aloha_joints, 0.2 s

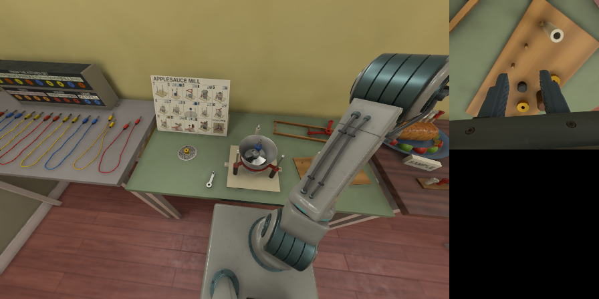R joints 21 32 -31 91 18 62 -15, 453 -366 148, 0 1 -100, -66 -75 -1, 36. Torso joints 450. Base. Camera -4 159 651, 58 7 -81, 12 -99 0
[0.374, 0.560, -0.536, 1.590, 0.316, 1.089, -0.269, 0.32, 0.450, 0.000, 0.000, 0.000]

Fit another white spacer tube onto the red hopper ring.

[0.453, 0.652, -0.542, 1.487, 0.359, 1.107, -0.264, 0.32, 0.450, 0.000, 0.000, 0.000]
